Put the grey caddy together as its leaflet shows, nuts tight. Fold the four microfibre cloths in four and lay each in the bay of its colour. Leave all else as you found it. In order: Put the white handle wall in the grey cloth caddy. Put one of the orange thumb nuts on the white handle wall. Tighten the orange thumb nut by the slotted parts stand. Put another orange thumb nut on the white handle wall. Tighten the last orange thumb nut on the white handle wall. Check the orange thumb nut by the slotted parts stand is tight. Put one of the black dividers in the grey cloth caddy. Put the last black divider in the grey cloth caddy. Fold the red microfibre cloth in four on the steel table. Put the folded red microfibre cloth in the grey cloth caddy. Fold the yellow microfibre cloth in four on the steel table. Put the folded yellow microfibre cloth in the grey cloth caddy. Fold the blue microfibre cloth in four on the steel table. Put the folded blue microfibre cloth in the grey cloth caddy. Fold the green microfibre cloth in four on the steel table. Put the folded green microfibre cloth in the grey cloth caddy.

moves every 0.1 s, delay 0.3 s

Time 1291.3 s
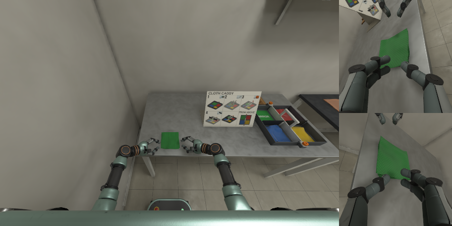C549 R525685339430554546501436577020t500481646i512518646m488518647e565633235 L478685336571554545500564424020t500519645i512482647m488482646e437633232 E500549

R495501506498500500500t500496500i500504500m500504500 L504500507498501499500t500504500i500496500m500495500
R490502513496500500500t500494500i500506500m500506500 L508501516496502498500t500506500i500494500m500494500
R486503520494500499500 L512503524493502496500
R483504524492500498500 L513505528492502496500
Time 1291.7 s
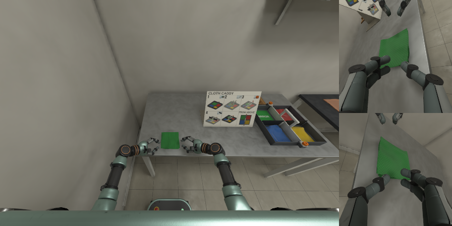C549 R524685340430555546501437577021t500480646i512519646m488518647e564633236 L478685337571554545500564423021t500520645i512481647m488482646e437633234 E500549

R481503525491501498500 L514504530492503496500
R482503524492501498500 L513504529492503496500
R482503524492501499500 L514503529492503496500
R482504524492501499500 L514504528492502497500
